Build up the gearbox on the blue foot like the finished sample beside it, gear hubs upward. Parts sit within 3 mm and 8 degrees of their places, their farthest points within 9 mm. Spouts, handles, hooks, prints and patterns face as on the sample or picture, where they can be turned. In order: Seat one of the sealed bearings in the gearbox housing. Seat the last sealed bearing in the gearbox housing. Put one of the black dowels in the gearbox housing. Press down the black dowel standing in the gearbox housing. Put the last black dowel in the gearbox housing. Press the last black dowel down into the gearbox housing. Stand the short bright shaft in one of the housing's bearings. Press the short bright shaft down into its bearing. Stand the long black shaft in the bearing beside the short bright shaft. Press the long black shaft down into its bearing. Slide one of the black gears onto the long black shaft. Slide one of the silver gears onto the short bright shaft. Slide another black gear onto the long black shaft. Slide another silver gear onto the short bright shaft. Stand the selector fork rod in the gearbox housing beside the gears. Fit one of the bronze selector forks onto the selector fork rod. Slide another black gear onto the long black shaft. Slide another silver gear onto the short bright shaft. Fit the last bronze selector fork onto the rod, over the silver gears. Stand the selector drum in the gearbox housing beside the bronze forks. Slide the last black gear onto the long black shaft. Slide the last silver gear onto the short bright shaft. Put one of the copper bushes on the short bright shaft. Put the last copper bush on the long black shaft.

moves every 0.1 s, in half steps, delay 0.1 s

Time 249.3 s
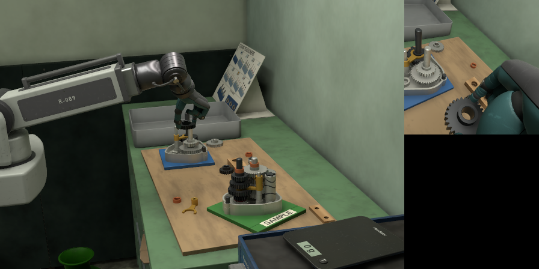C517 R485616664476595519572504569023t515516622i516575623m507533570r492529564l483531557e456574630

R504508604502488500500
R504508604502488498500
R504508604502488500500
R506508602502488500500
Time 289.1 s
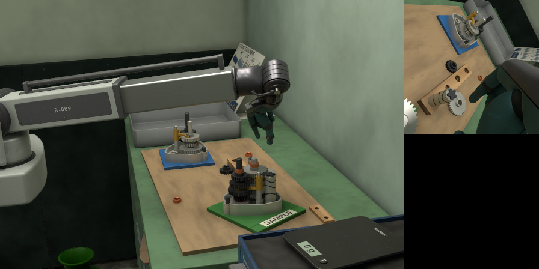C517 R539619631521597515454497589024t515518622i515577623m507536587r491531578l482532570e520574603

R502496494
hold
hold
R499506508500508500500
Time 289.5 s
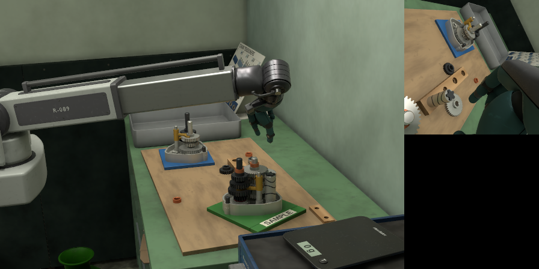C517 R539617629521596518454494588024t515518622i515577623m507536587r491531578l482532570e520573600

R495514516498516500500
R494520525496522502500
R492524529494528502500
R492528533494532502500
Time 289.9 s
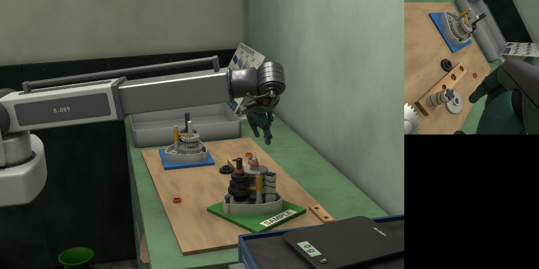C517 R538620632522596514463495593024t515518622i515577623m507536587r491531578l482532570e516575603

R491528535494534502500
R493528535496534502500
R492528533496534504500
R493528535496532504500
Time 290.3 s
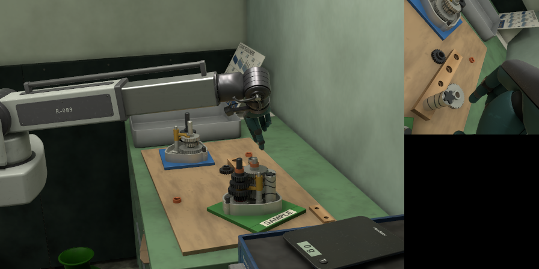C517 R536626639522597504488498599024t515518622i515577623m507536587r491531578l482532570e508579611

R491528535494532504500
R492526533496532504500
R494526531496530502500
R496522524496524502500
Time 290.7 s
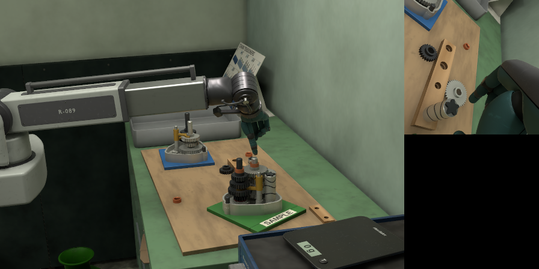C517 R534632646518598496512502599024t515518622i515577623m507536587r491531578l482532570e500584620

R495514516498516502500
R498506506500508502500
R500502502
hold
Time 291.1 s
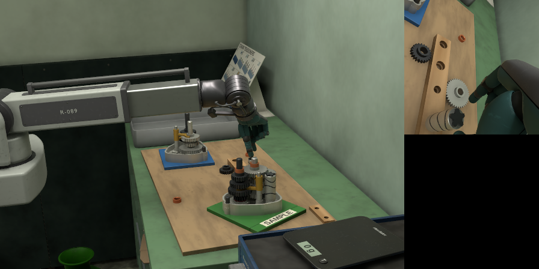C517 R533636650516598492526504597024t515518622i515577623m507536587r491531578l482532570e497586625

hold
R502514500
R504530500
R504536500
